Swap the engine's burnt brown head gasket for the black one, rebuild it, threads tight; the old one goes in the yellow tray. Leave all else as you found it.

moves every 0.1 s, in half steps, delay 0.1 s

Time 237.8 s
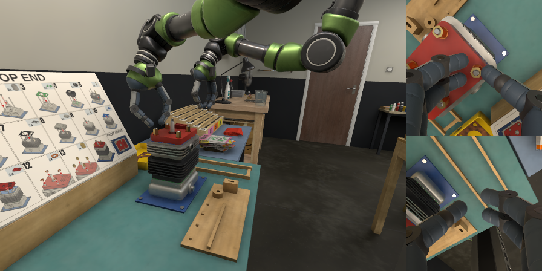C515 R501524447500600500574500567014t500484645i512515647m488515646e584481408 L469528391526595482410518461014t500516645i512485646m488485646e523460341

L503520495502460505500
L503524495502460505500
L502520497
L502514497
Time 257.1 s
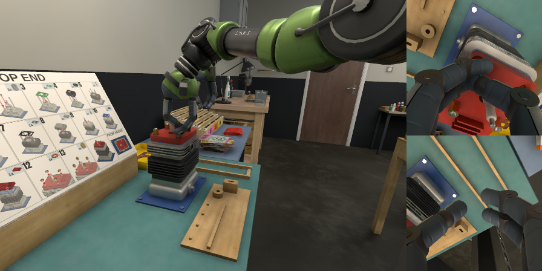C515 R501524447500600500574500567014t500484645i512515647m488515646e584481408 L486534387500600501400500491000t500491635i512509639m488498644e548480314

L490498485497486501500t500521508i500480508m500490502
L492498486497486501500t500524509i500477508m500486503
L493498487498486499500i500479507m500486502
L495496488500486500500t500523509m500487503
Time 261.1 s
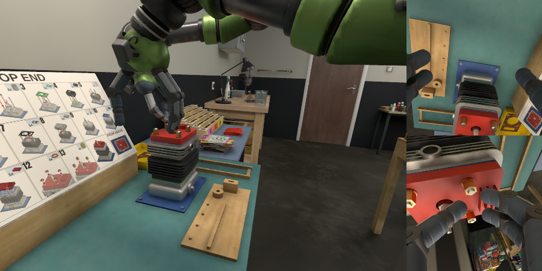C515 R474528407546588512522476595015t500484645i512515647m488515646e535454404 L474519347500600500402500522090t500554645i512447647m488447647e559484293

R503498502 L503500499
hold
R505498503 L504500500
hold
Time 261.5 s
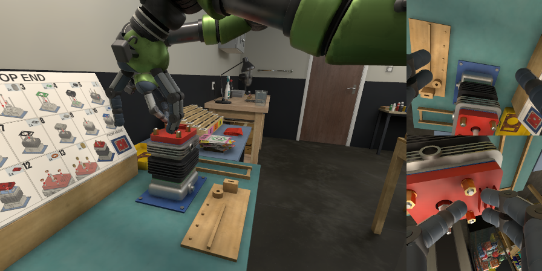C515 R474528407546588512522476595015t500484645i512515647m488515646e536454404 L474519347500600500402500522090t500554645i512447647m488447647e559484293

hold
hold
R502502501500518500500
R502508501499538502500
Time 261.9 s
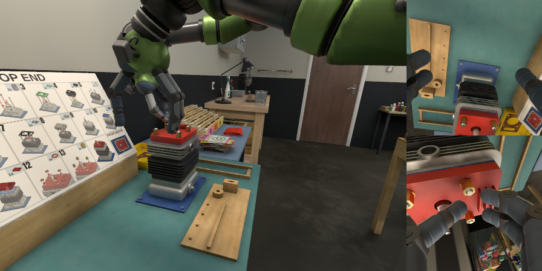C515 R474528408546588511523476594015t500484645i512515647m488515646e536454405 L474519347500600500402500522090t500554645i512447647m488447647e559484293

R502512501499554502500
R503514499499556502500
R504514500501542503500
R504516500
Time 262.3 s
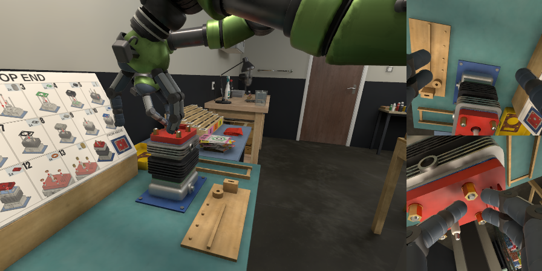C515 R474531407546589497550477584015t500484645i512515647m488515646e540458407 L474519347500600500402500522090t500554645i512447647m488447647e559484293

R503514499
R501510498500502500500t500504500i500495500m500496500
R501506498t500505500i500494500m500495500
Rt500505500i500494499m500495500
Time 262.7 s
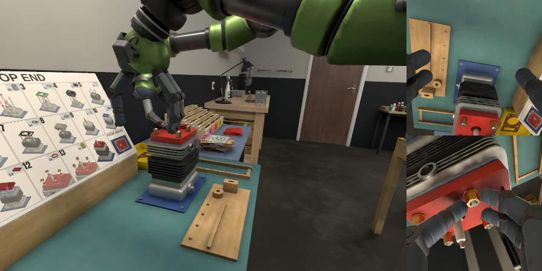C515 R474533407546589496553477582009t500486646i512512647m488513647e540458407 L474519347500600500402500522090t500554645i512447647m488447647e559484293

Rt500501500i500499499m500495500
Rt500499500i500499499m500495500
Rm500495500
Rt500508497i500494498m500495498
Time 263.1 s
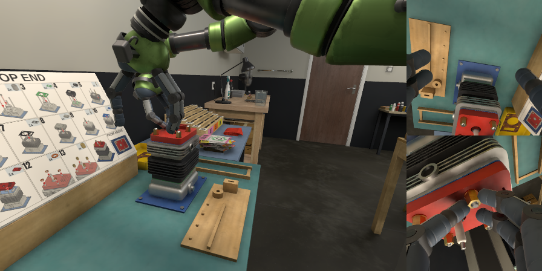C515 R474533407546589496553477582006t500486646i512512647m488507647e540458407 L474519347500600500402500522090t500554645i512447647m488447647e559484293

Rt500524488i500482492m500485492
Rt500535476i500471484m500476484
Rt500536473i500467481m500476484
Rt500534475i500466480m500482488
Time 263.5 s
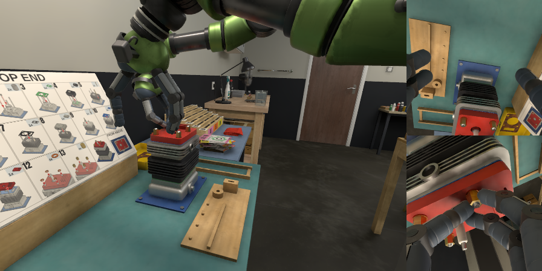C515 R474534407546589496553477582000t500492643i512512647m488495640e540458407 L474519346500600500402500522090t500554645i512447647m488447647e559484293

Rt500533476
R503496504500502500500m500485490
R503496504499510502500
R503496504500520504500
R504496505501536507500
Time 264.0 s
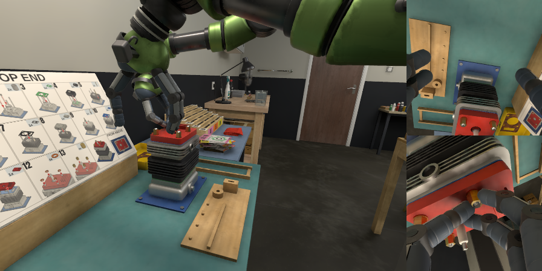C515 R474534407546589495555477580000t500492643i512512647m488494640e541459407 L474519346500600500402500522090t500554645i512447647m488447647e559484293

R504496505501546510500
R504496505501546510500
R504496505502540508500
R504496505502526505500
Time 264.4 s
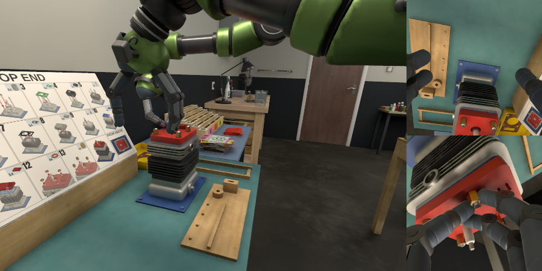C515 R474534407539591486573479566000t500492643i512512646m488494640e549465407 L474519346500600500402500522090t500554645i512447647m488447647e559484293

hold
hold
hold
hold
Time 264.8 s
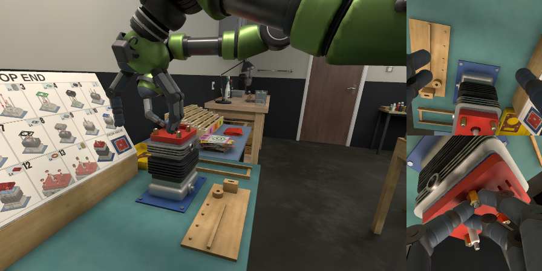C515 R473534407537592484578480560000t500492643i512512646m488494640e551466406 L474519346500600500402500522090t500554645i512447647m488447647e559484293

R503496504499510502500
R503496504501518503500t500533477i500466479
R503496504501526503500
R504496505501526503500t500526484i500473485m500489492
R503496504499514502500t500510496i500490497m500496498
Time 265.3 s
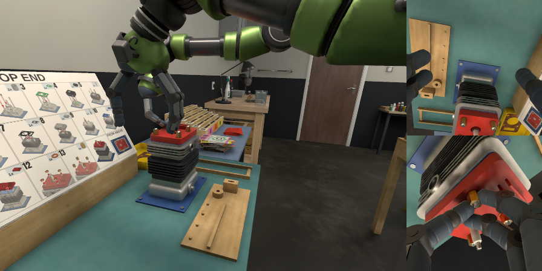C515 R473534407534592481583480553000t500491644i512511646m488494640e553468406 L474519347500600500402500522090t500554645i512447647m488447647e559484293

R503496504500500500500t500500499i500501500m500501500
R503496502500492500500t500499499i500502500m500502500
R503494502500490500500t500498499i500503500m500503500
R502492501500488500500i500503500m500503500
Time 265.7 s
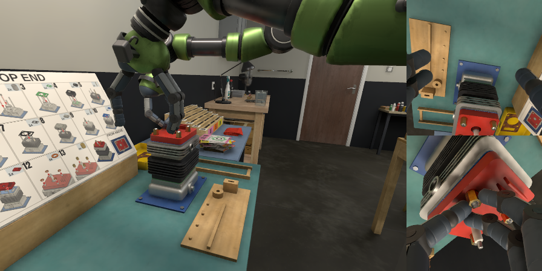C515 R474533407534592481583480552000t500488644i512513646m488496640e553468406 L474519347500600500402500522090t500554645i512447647m488447647e559484293

R502488501500488500500
R502480501498490499500i500503500
R503476499499488497500i500500501
R503474499497464494500i500499500m500502500
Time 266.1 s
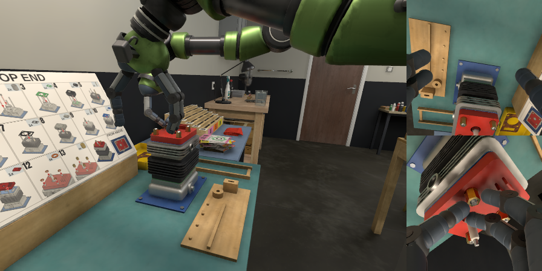C515 R474531407535592483580480557003t500487644i512516646m488498640e552467406 L474519347500600500402500522090t500554645i512447647m488447647e559484293

R504478497497436489500t500499501m500511504
R502484497498416487500t500498502m500513505
R500490496498406487500m500512505 L500500500
R502494497500404491500t500498501m500508503
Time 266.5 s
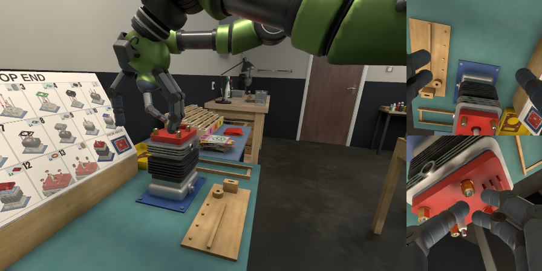C515 R474528407544590496554477581009t500485645i512515647m488508644e541459406 L474519347500600500402500522090t500554645i512447647m488447647e559484293

R505496496500402496500
R508496498498402499500m500503501
R508496498498408499500
R506496497498434499500
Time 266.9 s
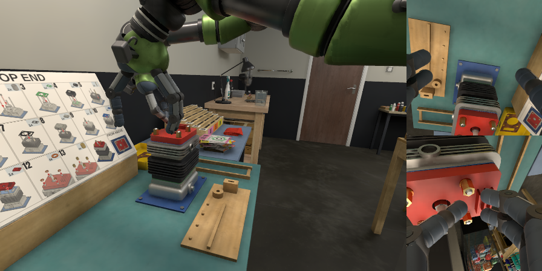C515 R474528408542588521502476597014t500484646i512515647m488514647e535453402 L474519347500600500402500522090t500554645i512447647m488447647e559484293

Rm500501500
R503498499500486500500
hold
hold
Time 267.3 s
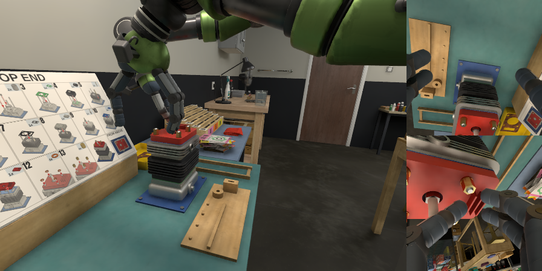C515 R474528408537588529481477595014t500484646i512515647m488515647e534453400 L474519347500600500402500522090t500554645i512447647m488447647e559484293

hold
R520496525495522509500t500492500i500508500m500508500
R539492554489544519500t500483500i500517500m500517500
R563490588485560526500t500477500i500524500m500523500
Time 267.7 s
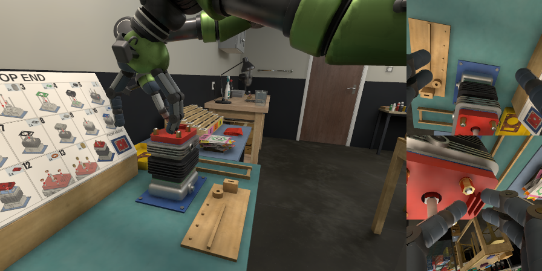C515 R475528409536589526487477596022t500480646i512519647m488519647e539458403 L473519347500600500402500522090t500554645i512447647m488447647e559484293

R579486613485566531500t500474500i500527500m500526500
R590484626487568532500t500477500i500523500m500523500
R594484628490568534500
R586486617495568534500m500508499
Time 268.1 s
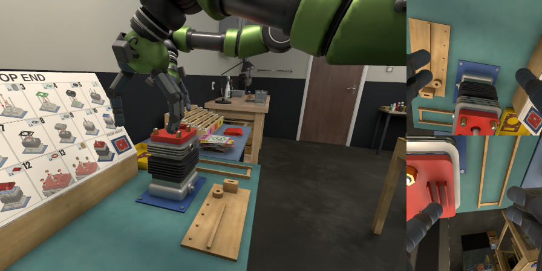C515 R485526424528596509521485597075t500453646i512546647m488545647e556469409 L474519347500600500402500522090t500554645i512447647m488447647e559484293

R576488602499568534500
R563490581502568533500
R550492562506564531500
R533494539506546522500
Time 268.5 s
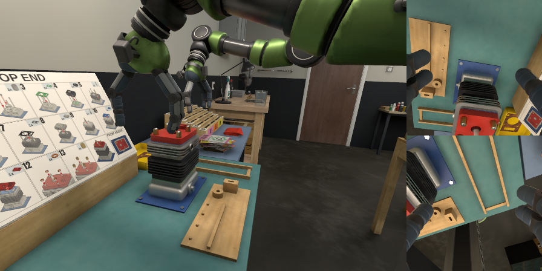C515 R498525442510600499558495581089t500446646i512552647m488553646e576478411 L474519347500600500402500522090t500554645i512447647m488447647e559484293

R519496520505526512500
R508496507502510505500
R502498501
hold
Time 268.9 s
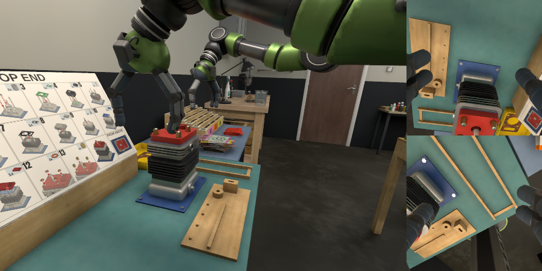C515 R502524447500600500574500567089t500446646i512552647m488553646e584481408 L474519347500600500402500522090t500554645i512447647m488447647e559484293

hold
hold
hold
R502498497
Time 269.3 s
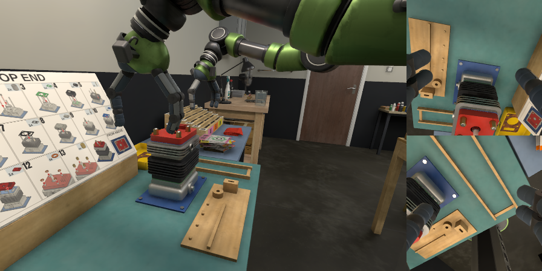C515 R501524447500600500574500567089t500446646i512552647m488553646e584481408 L474519347500600500402500522090t500554645i512447647m488447647e559484293

hold
hold
hold
L503500506t500495500i500503500m500504500
L507502516500502500500t500488500i500511500m500512500
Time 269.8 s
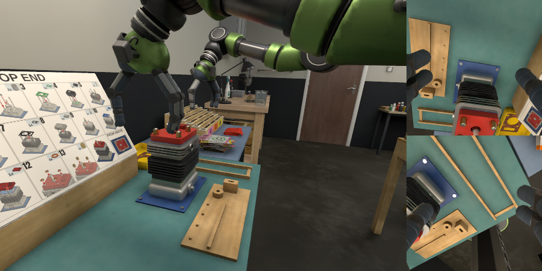C515 R501524447500600500574500568089t500446646i512552647m488553646e584481408 L474519347500600500402500522088t500553645i512447647m488448647e559484293

L509506525t500488500i500511500m500512500
L510508531500504500500t500488500i500511500m500512500
L512508536t500488500i500512500m500512500
L512508541t500488500i500512500m500512500
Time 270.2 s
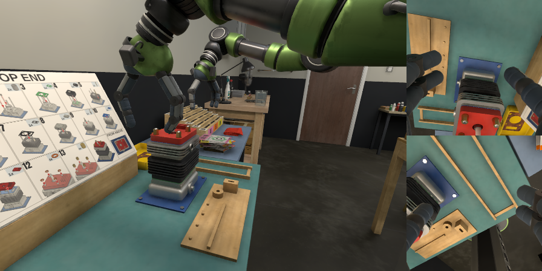C515 R501524447500600500574500568089t500446646i512552647m488553646e584481408 L475521352500600500403500523059t500538645i512461647m488463647e558484295

L512508544500502500500t500488500i500512500m500512500
L515510547t500488500i500512500m500512500
L517512548500504500500t500488500i500513500m500512500
L517512548t500490500i500513500m500511500
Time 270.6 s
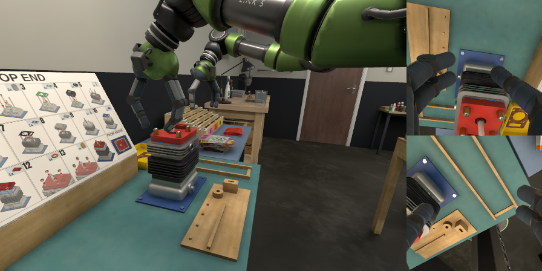C515 R501524447500600500574500568089t500446646i512552647m488553646e584481408 L477523360500600500403500524029t500523646i512476647m488477647e556483297

L514510549t500490497i500509498m500508498
L514510549502502501500t500497500i500503500m500503500
L514510549t500491497i500508497m500507498
L516512550502504501500t500482492i500516494m500515495
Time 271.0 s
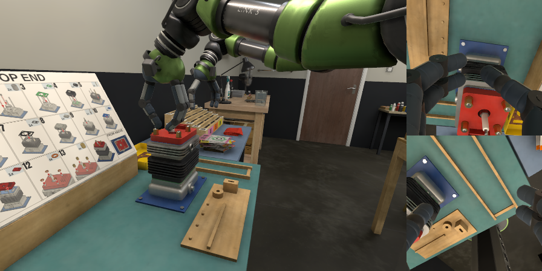C515 R501524447500600500574500568089t500446646i512552647m488553646e584481408 L479525368500600500403500526012t500514644i512485646m488485646e554483300

L515510547t500498499i500503499m500502499
L514512545500504500500t500509504i500494503m500495503
L513510542m500492503
L513508539i500495502
